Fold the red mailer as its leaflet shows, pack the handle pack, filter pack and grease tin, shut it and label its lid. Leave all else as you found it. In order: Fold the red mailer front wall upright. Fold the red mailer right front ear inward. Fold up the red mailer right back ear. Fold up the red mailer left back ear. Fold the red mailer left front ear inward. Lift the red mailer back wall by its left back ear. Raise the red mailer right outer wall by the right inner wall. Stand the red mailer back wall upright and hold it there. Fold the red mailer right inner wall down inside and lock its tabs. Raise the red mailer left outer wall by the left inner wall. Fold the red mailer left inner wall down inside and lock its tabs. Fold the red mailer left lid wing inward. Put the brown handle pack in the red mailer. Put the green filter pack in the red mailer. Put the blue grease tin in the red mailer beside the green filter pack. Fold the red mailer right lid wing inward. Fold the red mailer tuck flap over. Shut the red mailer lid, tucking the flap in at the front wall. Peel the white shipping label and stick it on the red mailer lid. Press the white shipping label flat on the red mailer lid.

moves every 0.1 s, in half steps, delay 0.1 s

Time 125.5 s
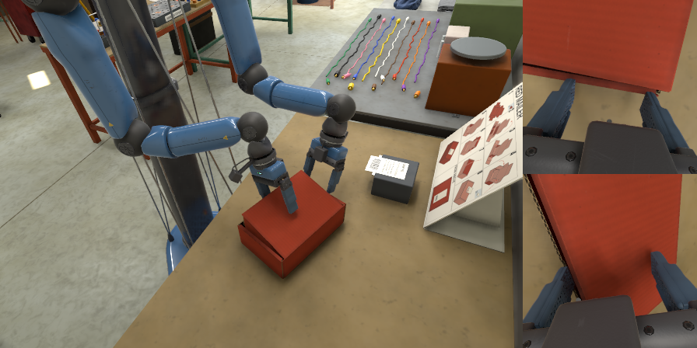C542 R499667398523594475564466431093e407619422 L527672422473593475431500572080e484618490

R504502498
R498504505
R483506521497500497500
R476512529492500493500
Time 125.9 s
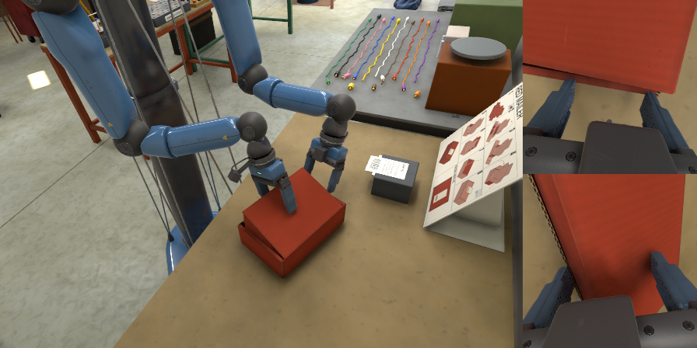C542 R498667400523594474564465431094e406619422 L527672422473593475431500572080e484618490

R477524528491500489500
R483536521489500490500
R491540513486500489500
R495538509490500492500
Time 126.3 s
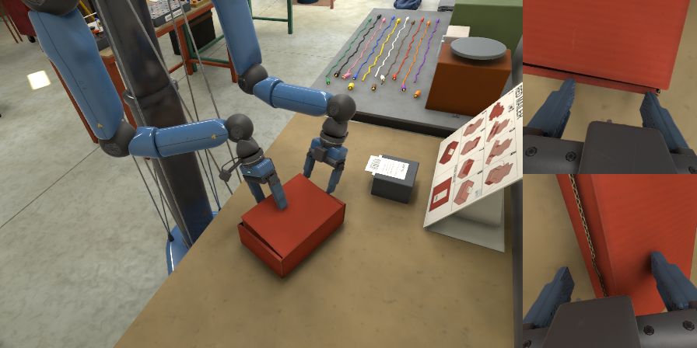C542 R493672405531589466560454435094e396619423 L527672422473593475431500573080e484618490

R498532505
R501524502500500500500
hold
R504506498
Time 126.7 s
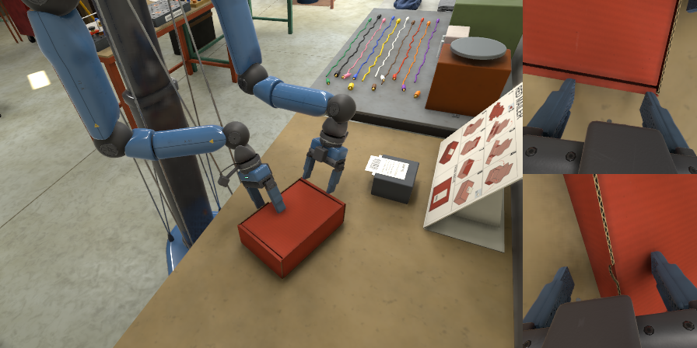C542 R492678406534586463559450436094e393619423 L527672422473593475431500573080e484618490

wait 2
R499462503 L500506504
R494418507 L500482504
R492400510 L500456500
R484406507502504499466 L500446500501500497497
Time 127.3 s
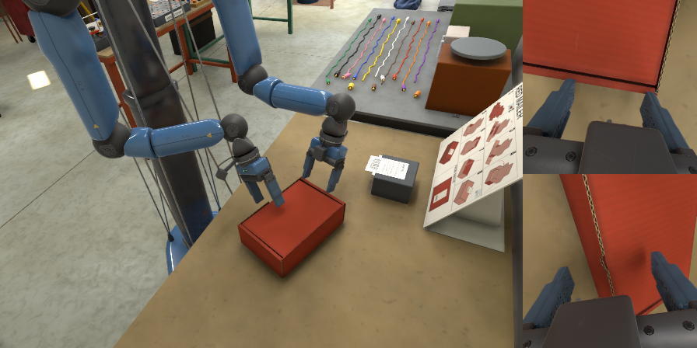C542 R491669407534587463559450436094e391619423 L527671422474594476431499572080e483618491

R465440481508520494500 L498466501
R447480451515540489500 L498488501
R441498437518550487500
R443500436520550487500
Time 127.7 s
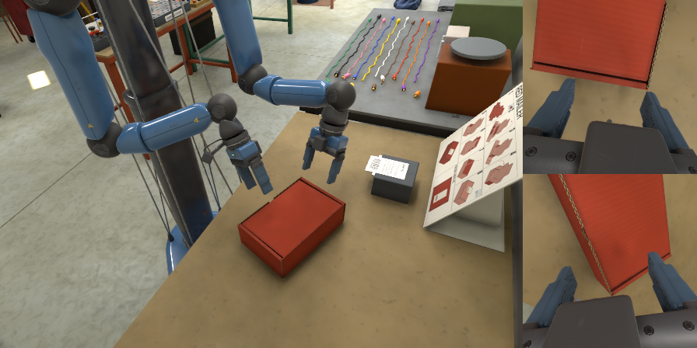C542 R484656403532588464546452425079e386619423 L527663423475594476431500572079e483618490

R441498437518548485500 L500502500500500500497
R440494439518548485500
R440486444518550487500 L498500501500500500497
R437480447518550487500
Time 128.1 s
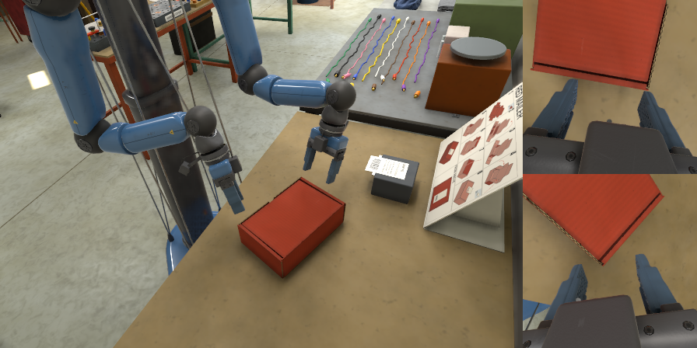C542 R471655389529590466509462408060e378617428 L527663422475594476431500572074e483618490

R437472452518548487500 L500502500500500500497
R436466454518548487500
R436464456518550487500 L502500499500500500497
R437464458518550487500 L500500500
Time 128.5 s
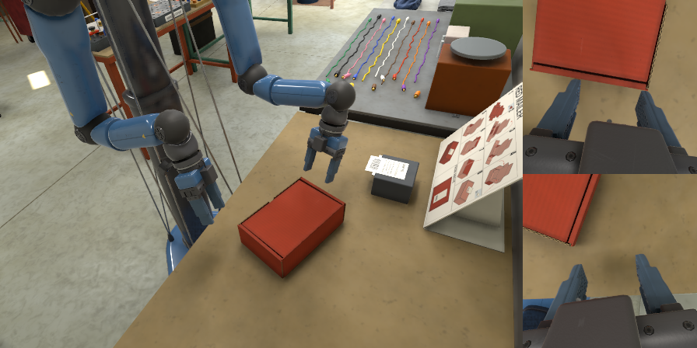C542 R457649378526592470470478407060e376616436 L527663422475594476431500572068e483618490

R435464459518548487500 L500500500500500500497
R435464457518548487500
R436464454518548487500 L500500500500500500497
R442466458518546487500
